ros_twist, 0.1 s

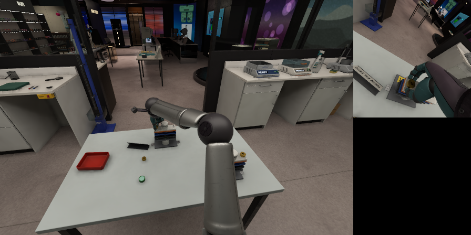R 736 74 151, -1 0 -100, 97 -23 -1, 26, tips 17 28 124, 24 68 125, 6 68 125, -10 40 61, -21 39 55. Base. Camera 28 131 672, 81 -22 -54, -26 -97 0

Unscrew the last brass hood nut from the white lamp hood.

twist: {linear: {x: 0.005, y: 0.002, z: -0.001}, angular: {x: -0.05, y: 0.00, z: -1.16}}
gripper: {position: 0.021}
thumb: {thumb_x: 0.000, thumb_y: 0.017, thumb_z: 0.000}
index: {index_x: 0.000, index_y: -0.029, index_z: 0.000}
middle: {middle_x: 0.000, middle_y: -0.030, middle_z: 0.000}
ring: {ring_x: 0.000, ring_y: 0.000, ring_z: 0.000}
little: {little_x: 0.000, little_y: 0.000, little_z: 0.000}
cmd_vel: {linear: {x: 0.000, y: 0.000}, angular: {z: 0.00}}
